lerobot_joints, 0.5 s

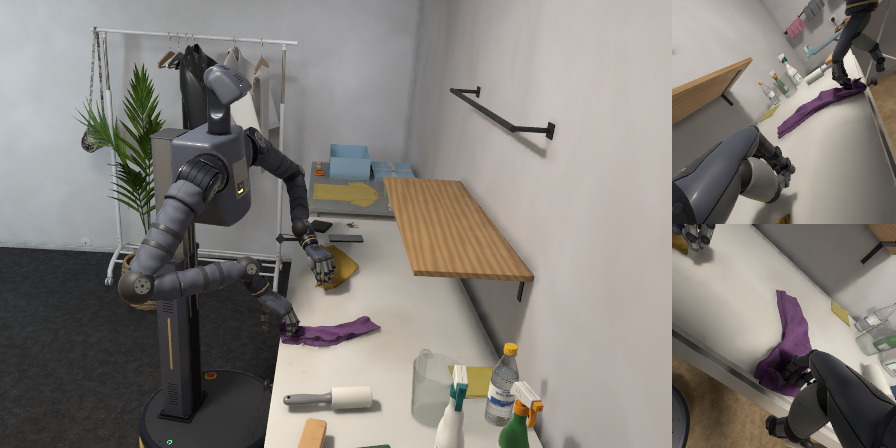R joints -23 47 -25 135 4 -64 41, 307 -234 130, -5 -1 -100, 98 17 -6, 57, tips 15 12 124, 21 83 125, 4 85 126, -13 82 122, -28 84 110. L joints 31 56 -84 120 -22 -24 71, 381 57 158, 27 -29 -92, -62 68 -39, 0, tips 11 -42 121, 22 -48 125, 3 -51 126, -13 -51 122, -27 -53 109. Torso joints 752. Base. Camera 683 -1699 1042, -14 93 -35, 98 17 6
{"right_j1.pos": -23.0, "right_j2.pos": 46.6, "right_j3.pos": -25.2, "right_j4.pos": 134.6, "right_j5.pos": 3.5, "right_j6.pos": -63.7, "right_j7.pos": 41.1, "right_grip.pos": 59, "right_thumb_x.pos": 14.9, "right_thumb_y.pos": 11.7, "right_thumb_z.pos": 124.3, "right_index_x.pos": 21.1, "right_index_y.pos": 82.5, "right_index_z.pos": 125.4, "right_middle_x.pos": 4.2, "right_middle_y.pos": 85.1, "right_middle_z.pos": 125.6, "right_ring_x.pos": -13.0, "right_ring_y.pos": 82.5, "right_ring_z.pos": 121.7, "right_little_x.pos": -27.7, "right_little_y.pos": 84.5, "right_little_z.pos": 109.6, "left_j1.pos": 30.5, "left_j2.pos": 55.7, "left_j3.pos": -83.9, "left_j4.pos": 120.3, "left_j5.pos": -22.4, "left_j6.pos": -24.0, "left_j7.pos": 71.0, "left_grip.pos": 0, "left_thumb_x.pos": 11.1, "left_thumb_y.pos": -42.3, "left_thumb_z.pos": 121.3, "left_index_x.pos": 21.5, "left_index_y.pos": -47.5, "left_index_z.pos": 124.7, "left_middle_x.pos": 3.4, "left_middle_y.pos": -50.8, "left_middle_z.pos": 125.7, "left_ring_x.pos": -12.7, "left_ring_y.pos": -50.9, "left_ring_z.pos": 121.9, "left_little_x.pos": -27.4, "left_little_y.pos": -53.1, "left_little_z.pos": 109.5, "t1.pos": 751.6, "forward.pos": 0.0, "left.pos": 0.0, "turn_left.pos": 0.0}

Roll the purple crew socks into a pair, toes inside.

{"right_j1.pos": -40.1, "right_j2.pos": 38.7, "right_j3.pos": -17.6, "right_j4.pos": 129.6, "right_j5.pos": -20.8, "right_j6.pos": -36.9, "right_j7.pos": 46.9, "right_grip.pos": 56, "right_thumb_x.pos": 14.9, "right_thumb_y.pos": 14.2, "right_thumb_z.pos": 124.3, "right_index_x.pos": 21.0, "right_index_y.pos": 81.2, "right_index_z.pos": 125.4, "right_middle_x.pos": 4.1, "right_middle_y.pos": 82.6, "right_middle_z.pos": 125.6, "right_ring_x.pos": -13.0, "right_ring_y.pos": 79.5, "right_ring_z.pos": 121.7, "right_little_x.pos": -27.7, "right_little_y.pos": 81.5, "right_little_z.pos": 109.6, "left_j1.pos": 30.7, "left_j2.pos": 55.7, "left_j3.pos": -84.0, "left_j4.pos": 120.3, "left_j5.pos": -22.3, "left_j6.pos": -24.0, "left_j7.pos": 70.9, "left_grip.pos": 0, "left_thumb_x.pos": 11.7, "left_thumb_y.pos": -43.7, "left_thumb_z.pos": 121.7, "left_index_x.pos": 22.4, "left_index_y.pos": -48.4, "left_index_z.pos": 125.3, "left_middle_x.pos": 3.6, "left_middle_y.pos": -49.0, "left_middle_z.pos": 124.7, "left_ring_x.pos": -12.7, "left_ring_y.pos": -51.0, "left_ring_z.pos": 121.9, "left_little_x.pos": -27.5, "left_little_y.pos": -53.1, "left_little_z.pos": 109.5, "t1.pos": 751.3, "forward.pos": 0.0, "left.pos": 0.0, "turn_left.pos": 0.0}
